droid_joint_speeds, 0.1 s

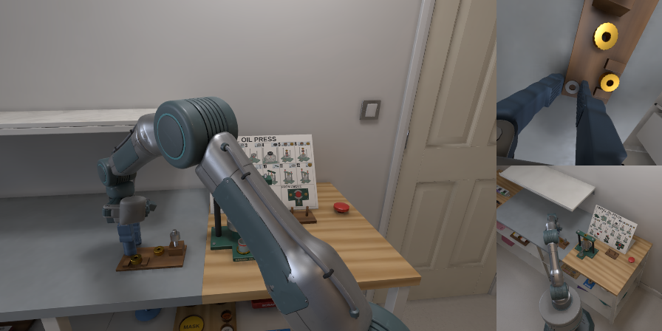R joints -45 42 78 2 62 -46, 476 459 21, -5 0 -100, -100 0 5, 28. Torso joints 71. Base. Camera -180 167 515, 93 -8 -35, -9 -100 -1

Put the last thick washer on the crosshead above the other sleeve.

[0.11, 0.17, -0.29, 0.22, 0.33, -0.20, 0.69, 0.000, 0.000, 0.000, 0.00]
